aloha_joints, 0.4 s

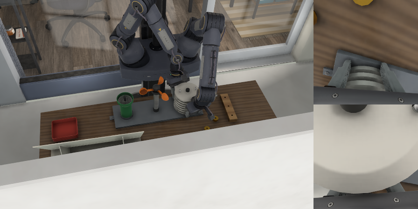R joints -54 45 -9 119 -50 22 -105, 353 60 15, 30 9 -95, 30 -95 0, 56. L joints -19 53 -15 81 1 67 28, 483 101 15, -30 -10 -95, 31 -95 0, 55. Torso joints 483. Base. Camera 1418 -252 1262, -63 11 -77, 16 99 1
[-0.330, 0.921, -0.262, 1.412, 0.018, 1.166, 0.489, 0.50, -0.941, 0.784, -0.155, 2.083, -0.876, 0.376, -1.833, 0.50, 0.483, 0.000, 0.000, 0.000]

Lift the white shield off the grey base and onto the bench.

[-0.327, 0.911, -0.260, 1.434, 0.034, 1.170, 0.502, 0.50, -0.941, 0.774, -0.165, 2.082, -0.901, 0.364, -1.845, 0.50, 0.483, 0.000, 0.000, 0.000]
